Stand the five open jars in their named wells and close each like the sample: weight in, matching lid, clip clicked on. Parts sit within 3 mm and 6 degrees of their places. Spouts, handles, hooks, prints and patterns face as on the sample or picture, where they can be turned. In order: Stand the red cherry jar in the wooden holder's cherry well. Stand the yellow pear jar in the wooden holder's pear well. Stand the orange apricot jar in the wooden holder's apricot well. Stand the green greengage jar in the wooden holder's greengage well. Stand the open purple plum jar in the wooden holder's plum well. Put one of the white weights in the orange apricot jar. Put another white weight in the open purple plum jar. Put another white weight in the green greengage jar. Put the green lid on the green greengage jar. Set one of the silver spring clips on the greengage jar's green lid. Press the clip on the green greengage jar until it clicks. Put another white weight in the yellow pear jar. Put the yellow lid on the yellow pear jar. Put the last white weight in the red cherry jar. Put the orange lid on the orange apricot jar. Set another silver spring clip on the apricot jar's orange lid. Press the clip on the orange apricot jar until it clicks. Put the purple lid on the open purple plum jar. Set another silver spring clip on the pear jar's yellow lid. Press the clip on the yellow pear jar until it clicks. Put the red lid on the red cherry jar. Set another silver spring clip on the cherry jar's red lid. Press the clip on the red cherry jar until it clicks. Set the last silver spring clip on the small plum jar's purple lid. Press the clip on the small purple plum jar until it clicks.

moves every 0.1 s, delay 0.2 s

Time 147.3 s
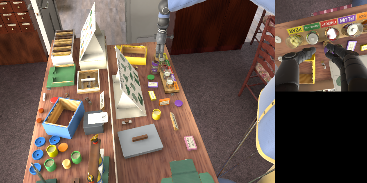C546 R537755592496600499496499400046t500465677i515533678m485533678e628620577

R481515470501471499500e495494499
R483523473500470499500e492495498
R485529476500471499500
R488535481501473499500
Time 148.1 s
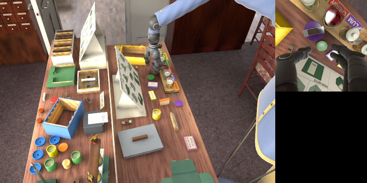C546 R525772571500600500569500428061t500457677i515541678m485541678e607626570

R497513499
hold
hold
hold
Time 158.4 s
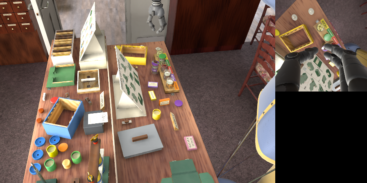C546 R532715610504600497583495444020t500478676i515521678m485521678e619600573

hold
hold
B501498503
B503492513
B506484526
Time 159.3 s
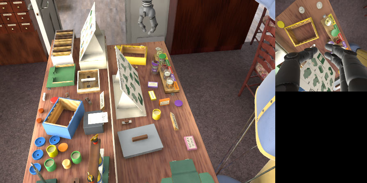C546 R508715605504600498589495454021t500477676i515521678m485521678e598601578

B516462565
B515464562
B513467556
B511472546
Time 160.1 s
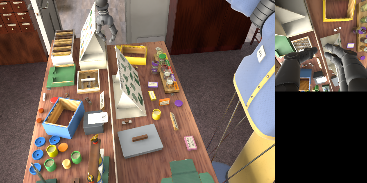C546 R448715581505600499598495481021t500477676i515521678m485521678e542600581

B499487520
B499479532
B499472542
R496505503 B499466551
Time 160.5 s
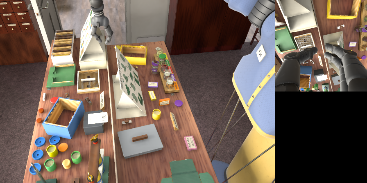C546 R440714574505600500599495487021t500477676i515521678m485521678e533600580

B499463556
B499461559
B499461559
B499464555
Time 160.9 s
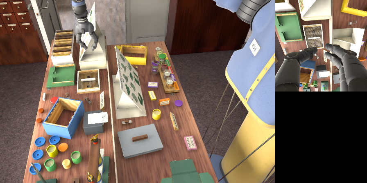C546 R416715555505600500600495503021t500477676i515521678m485521678e508600574

B499467551
B499473542
B500480531
B500488519
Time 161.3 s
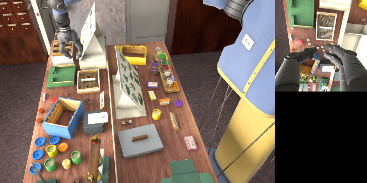C546 R398715533505600501598495517021t500477676i515521678m485521678e486600566

hold
hold
hold
hold
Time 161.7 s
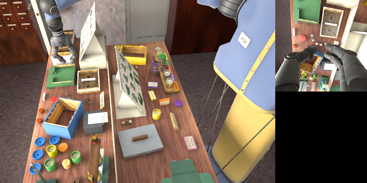C546 R395715527505600501598495520021t500477676i515521678m485521678e482600564

hold
hold
hold
hold
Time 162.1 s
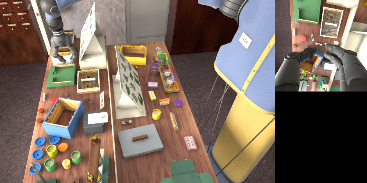C546 R395715527505600501598495520021t500477676i515521678m485521678e481600563

hold
R498506497
R496513497
R492524496500499500500
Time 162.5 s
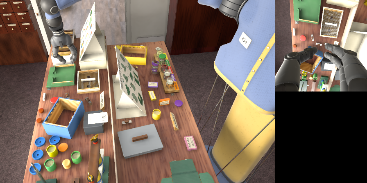C546 R395715527505600501598495520021t500477676i515521678m485521678e481600563

R489534496500497500500
R487543495500495500500
R486549495500494500500
R486551494500493500500
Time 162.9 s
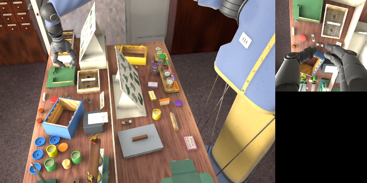C546 R391728526505600501597495524021t500477676i515521678m485521678e478607557

R486551494500493501500e498517497
R485551494500493501500e499519497
R485551495501494501500e501527498
R487552496501494500500e501534498
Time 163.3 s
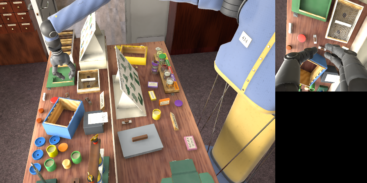C546 R386749523505600501594495534021t500477676i515521678m485521678e473619545

R486547496500495501500e501525499
R489540497
R493531499
R495521500
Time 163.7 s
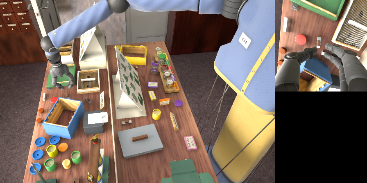C546 R381768521505600502591495540021t500477676i515521678m485521678e471636533

R496514500
hold
R497505500
hold
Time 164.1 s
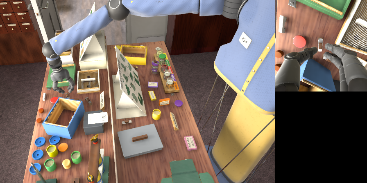C546 R380774521504600502592495540021t500477676i515521678m485521678e471641530

R498503500
hold
hold
hold
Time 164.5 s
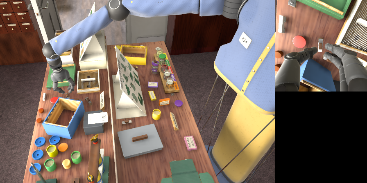C546 R380774521504600502592495540021t500477676i515521678m485521678e471641530

R497508500
R497514500
R497520499
R497522500
R497519501
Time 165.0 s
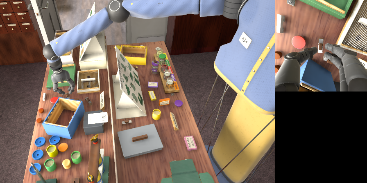C546 R380778521504600502592495540021t500477676i515521678m485521678e471644527

R496514501
hold
hold
hold
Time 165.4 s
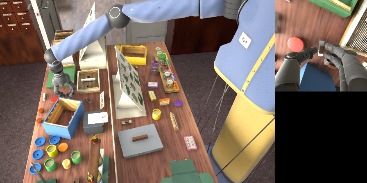C546 R380783521504600502592495540021t500477676i515521678m485521678e471649524

Rt500503500i500496500m500497500
Rt500504500i500495500m500496500
Rt500504500i500495500m500496500
Rt500504500i500495500m500496500
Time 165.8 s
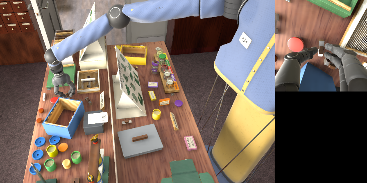C546 R380783521504600502592496540017t500479676i515518678m485519678e471649524

Rt500504500i500495500m500496500
Rt500501500i500495500m500496500
Rt500502499i500498499m500499499
Rt500508497i500494497m500495498
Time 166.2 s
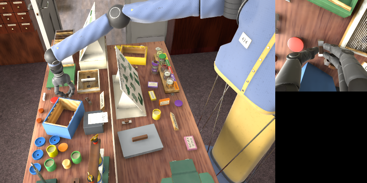C546 R380783521504600502592496540011t500482677i515515679m485516678e471649524

Rt500514494i500491495m500492496
Rt500515494i500490496m500490496
Ri500490496
hold
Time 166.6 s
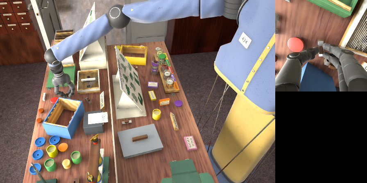C546 R380783521504600502592496540008t500484676i515514678m485516677e471649524

Rt500509497i500493498m500493498
hold
hold
R498498500i500492497
R498491500
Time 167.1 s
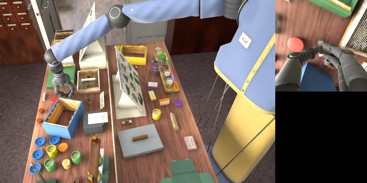C546 R380783521504600502592496540009t500484676i515514678m485516678e471649524

R500479504
R505470508
R513465519500500499500t500510496m500492497
R522466528
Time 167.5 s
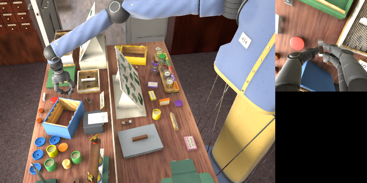C546 R381774523504600502592496540009t500484676i515514678m485516678e471640533

R527470535500501499500t500511495i500491496m500491496
R529472538t500513495i500489496m500490496
R530474539500502499500t500513494
R530475538m500490496
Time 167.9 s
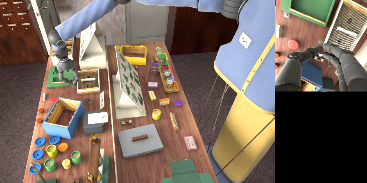C546 R393760537504600503592496539008t500484676i515514678m485516677e478626558

R530475539500503498500
R529475538500503498500
R530474539500503499500
R530474539500503499500e547479561
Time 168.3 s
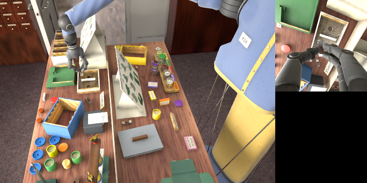C546 R406749553504600502593495536008t500484676i515514678m485516677e490618580

R530475539500503499500
R530475537500503498500
R533475537500503498500
R533476535500503499500
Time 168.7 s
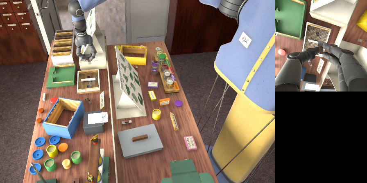C546 R420737570504600502595495532008t500484676i515514678m485516677e506612598

R537479536500503499500
R540485533500503499500
R544494531501503499500
R546502528501503499500
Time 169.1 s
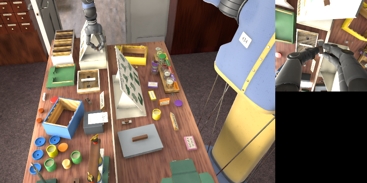C546 R436728584504600501596496528008t500484676i515514678m485516677e525613614

R548508523
R551511521500502499500t500511496i500491496m500491497e571524535
R551511516500503499500t500508497i500492497m500493498e571527532
R553512512500503499500e573527529
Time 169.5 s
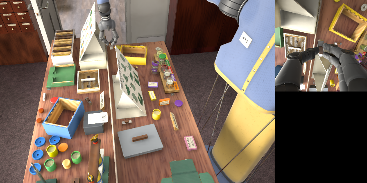C546 R457730595505600502597495524008t500484676i515514678m485516677e546619627

R554512509500503499500i500493497e575523526
R555511506500503499500t500509496
R553510503500503499500t500510496i500492497m500492497
R553511501500503499500
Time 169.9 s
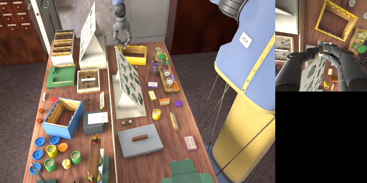C546 R481735599505600501598495520009t500484676i515514678m485516678e568626635

R555512500500503499500t500509496e576515513
R555511498500503499500e577515510
R555511498500503499500i500493497e578514507
R555512498e579512504
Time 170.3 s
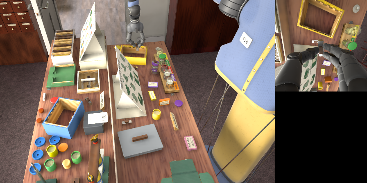C546 R504739600505600501599495516009t500484676i515514678m485516678e589630638

R555512498499502499500e582510501
R554511498e583508498
R553512499e582509494
R550514498500501499500
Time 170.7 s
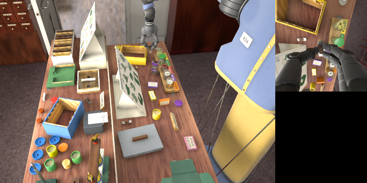C546 R528744599505600501599495513009t500484676i515514678m485516678e612633639

R540517498e563488494
R527517498e543472497
R514515499i500492497e531474498
R506511499t500511496i500491497m500491497e528484497
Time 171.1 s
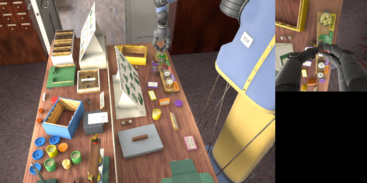C546 R545750599505600501599494512009t500484676i515514678m485516678e626629638

R501506499t500510496i500492497m500492497e528493496
Rt500509496e529495496
hold
Ri500493497
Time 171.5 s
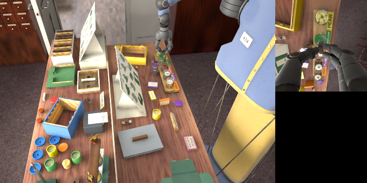C546 R547753599506600501599494512009t500484676i515514678m485516678e625625638

hold
R499501498
hold
hold
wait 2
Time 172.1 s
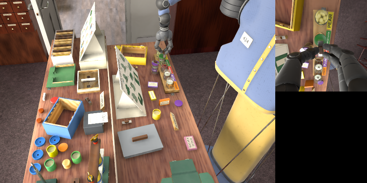C546 R547753599506600501599494512009t500484676i515514678m485516678e625624639

R499500498
R499500497
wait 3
R498502503500501500500e530496496
R498504507500503500500e528489497
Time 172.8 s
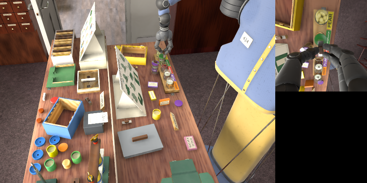C546 R547753598506600501599494512009t500484676i515514678m485516678e625624639

R498510510500505500500e523484498
R498516510500507500500
R498518507
R498516502t500509497i500493498
